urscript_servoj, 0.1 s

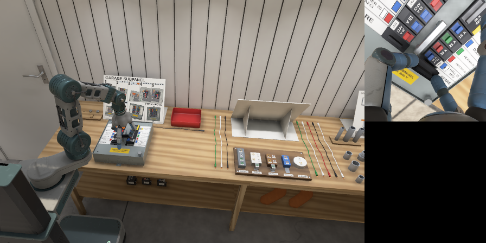R joints 52 -19 1 133 0 44 59, 399 -286 937, 4 -2 -100, -4 -100 2, 36, tips 0 -28 157, 109 0 149, 0 27 157, -109 0 149. Torso joints 595. Base. Camera -635 -696 1939, 76 6 -65, 9 -100 1
servoj([0.9054, -0.3282, 0.0131, 2.3151, 0.0004, 0.7693, 1.0337])
rq_move(198)
set_thumb([0.000, -0.028, 0.157])
set_index([0.109, 0.000, 0.149])
set_middle([0.000, 0.027, 0.157])
set_ring([-0.109, 0.000, 0.149])
set_torso([0.595])
set_base([0.000, 0.000, 0.0000])

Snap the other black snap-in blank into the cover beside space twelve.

servoj([0.9419, -0.3058, 0.0708, 2.3336, -0.0020, 0.6899, 1.0020])
rq_move(222)
set_thumb([0.000, -0.025, 0.156])
set_index([0.110, 0.000, 0.149])
set_middle([0.000, 0.023, 0.155])
set_base([0.000, 0.000, 0.0003])
